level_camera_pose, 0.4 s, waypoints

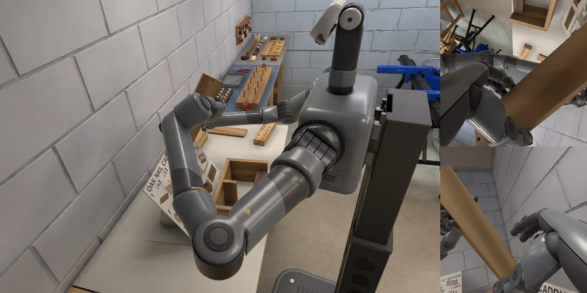R -143 533 943, 10 21 -97, -71 -67 -22, 80, tips 17 1 124, 28 97 125, 6 98 124, -17 97 121. L -95 413 854, -35 1 94, -72 -64 -26, 69, tips 17 -6 124, 28 -92 125, 6 -91 125, -16 -89 121. Base. Camera 892, -5 57 82, 100 8 0
R464633486510521403429433478080t500500500i500500500m500500500r500500500 L476603464465501594428436474069t500500500i500500500m500500500r500500500 B500500500

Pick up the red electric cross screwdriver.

R463635493484518403433425497064t499503500i499493500m500491500r500493500 L476603464465501594428435474054t502463494i498525499m500513498r500506500
